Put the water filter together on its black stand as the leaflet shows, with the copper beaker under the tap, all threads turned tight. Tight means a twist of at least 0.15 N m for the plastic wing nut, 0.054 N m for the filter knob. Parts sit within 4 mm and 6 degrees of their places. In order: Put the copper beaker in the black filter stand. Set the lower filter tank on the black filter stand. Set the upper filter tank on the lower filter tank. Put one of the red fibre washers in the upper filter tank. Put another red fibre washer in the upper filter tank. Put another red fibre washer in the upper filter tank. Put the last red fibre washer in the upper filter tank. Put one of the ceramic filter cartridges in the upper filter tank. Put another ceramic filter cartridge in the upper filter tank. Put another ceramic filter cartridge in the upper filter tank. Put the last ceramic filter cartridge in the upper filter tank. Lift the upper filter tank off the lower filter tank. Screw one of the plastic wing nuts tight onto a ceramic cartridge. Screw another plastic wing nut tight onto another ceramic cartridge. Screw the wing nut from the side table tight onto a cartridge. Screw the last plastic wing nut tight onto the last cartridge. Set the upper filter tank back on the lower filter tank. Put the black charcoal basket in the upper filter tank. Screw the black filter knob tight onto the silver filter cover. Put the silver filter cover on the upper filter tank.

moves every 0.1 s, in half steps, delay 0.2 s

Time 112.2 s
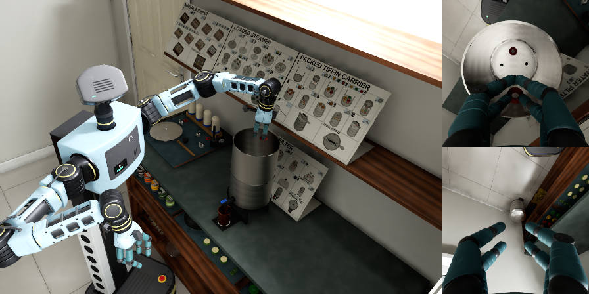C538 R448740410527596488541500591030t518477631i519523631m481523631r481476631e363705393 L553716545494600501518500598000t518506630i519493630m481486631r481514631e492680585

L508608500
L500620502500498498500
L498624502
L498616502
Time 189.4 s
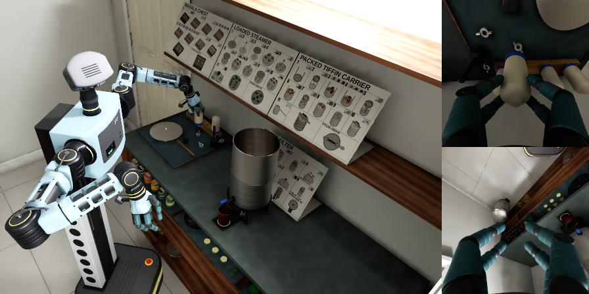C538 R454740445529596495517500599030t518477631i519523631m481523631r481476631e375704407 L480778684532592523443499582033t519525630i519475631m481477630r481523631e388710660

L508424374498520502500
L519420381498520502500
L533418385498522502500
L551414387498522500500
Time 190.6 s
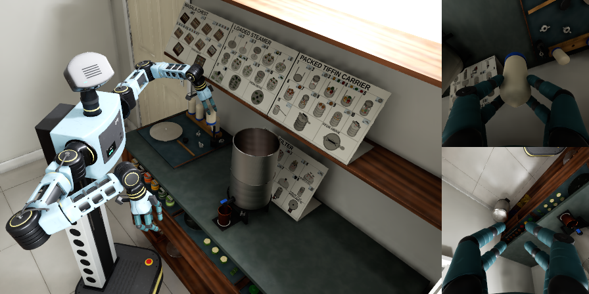C538 R454740445529596495517500599030t518477631i519523631m481523631r481476631e375705407 L500736627537592510476499597033t519525630i519475631m481477630r481523631e416705659

L565412402500520500500i501525490m501522492r501478491e604454439
L565410402500520498500e596450431
L563410402500520498500e588450422
L563410402498520498500i501525490m501522492r501478492e580446414
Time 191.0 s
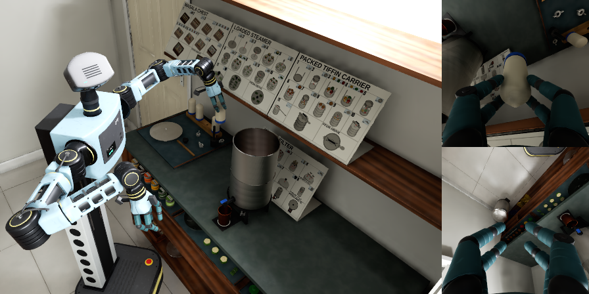C538 R454740445529596495517500599030t518477631i519523631m481523631r481476631e375705407 L512721610538593505487499599033t519525630i519475631m481477630r481523630e435699651

L563410404498518498500
L565410404500520498500
L565412406500518496500
L561418410500518496500
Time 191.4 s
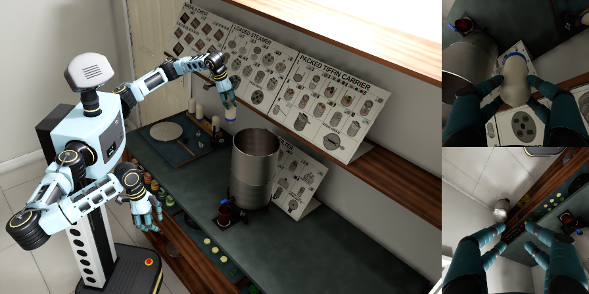C538 R454740445529596495517500599030t518477631i519523631m481523631r481476631e375705407 L523706593538593500499500600033t519525630i519475631m481477630r481523630e450690637

L552426419500516496500i501525490m501522492r501478492
L540444439500512498500i501525490m501522492r501478492
L525460461500508498500i501525490m501522492r501478492
L513478482i501525490m501522492r501478492
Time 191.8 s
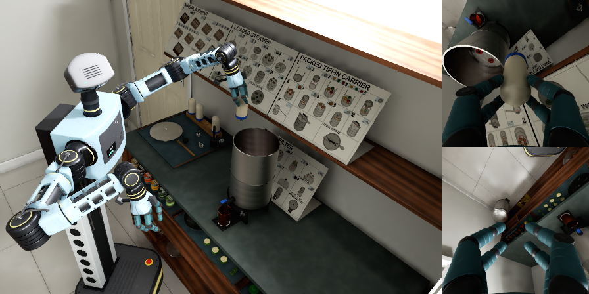C538 R454740444529596495517500599030t518477631i519523631m481523631r481476631e375705407 L534693578538593496509500600033t519525630i519475631m481477630r481523630e459681617

L504490496500502496500i501525490m501522492r501478492
Li501525490m501522492r501478492
Li502525490m502522492r502478492
Li502525490m502522492r502478492
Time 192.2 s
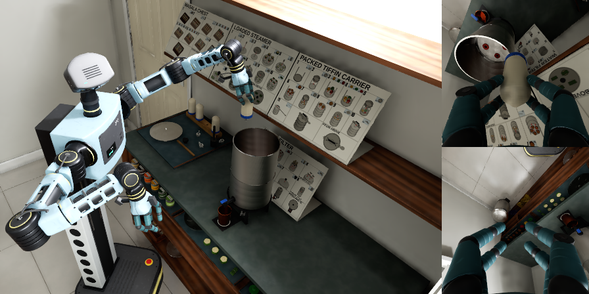C538 R454740444529596495517500599030t518477631i519523631m481523631r481476631e375705407 L538688572538592495513500599033t519525630i519475631m481477630r481523630e460677607

Lt499484496i502525490m502522492r502478492
Li502525490m502522492r502478492
Li502525490m502522492r502478492
L496498504i502525490m502522492r502478492
L496498506i502525490m502522492r502478492
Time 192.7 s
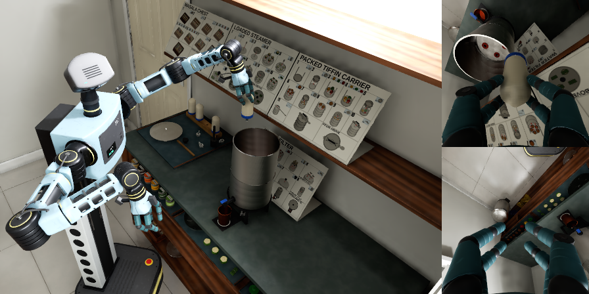C538 R454740444529596495517500599030t518477631i519523631m481523631r481476631e375705407 L538688572539592495513500599033t519525631i519475631m481477630r481523630e460677608

Li502525490m502522492r502478492
Li502525490m502522492r502478492
Li502525490m502522492r502478492
Li502525490m502522492r502478492
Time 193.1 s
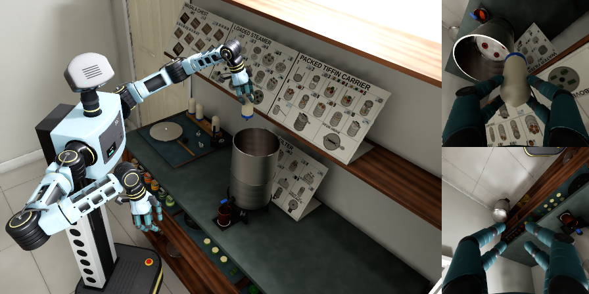C538 R454740444529596495517500599030t518477631i519523631m481523631r481476631e375705407 L538688573539592495513500599033t519525631i519475631m481477630r481523630e460677608

Li502525490m502522492r502478492
Li502525490m502522492r502478492 B503498500
Li502525490m502522492r502478492 B511490500
Li502525490m502522492r502478492 B523480499
Li502525490m502522492r502478492 B535471499
Li502525490m502522492r502478492 B542465498
Li502525490m502522492r502478492 B545462498
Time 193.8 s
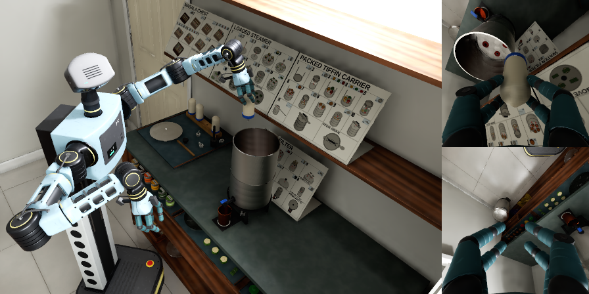C538 R456739442529595494517501599030t518477631i519523631m481523631r481476631e379705403 L540687571539592495513500599033t519525631i519475631m481477630r481523630e464677603

Li502525490m502522492r502478492 B543463498
Li502525490m502522492r502478492 B537469499
Li502525490m502522492r502478492 B527477500
Li502525490m502522492r502478492 B514488500
